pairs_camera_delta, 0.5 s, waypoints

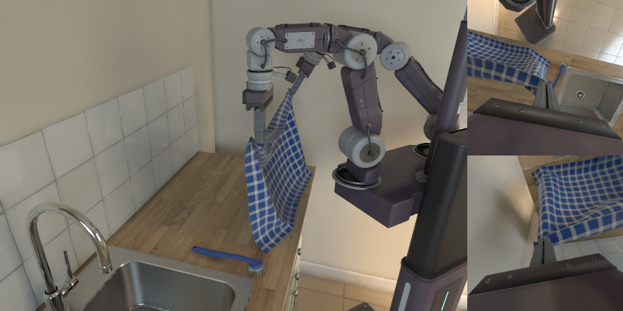R 250 -272 1416, -38 70 61, -33 51 -79, 2. L 74 -48 952, 3 91 42, -32 41 -85, 3. Camera 744, -1 -90 -43

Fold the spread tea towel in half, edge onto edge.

R: position x=-69 y=+73 z=+61 rotation rx=+0.8 ry=-3.1 rz=+5.6 grip=-1 | L: position x=-69 y=+72 z=+61 rotation rx=+0.2 ry=-0.3 rz=+0.6 grip=+1
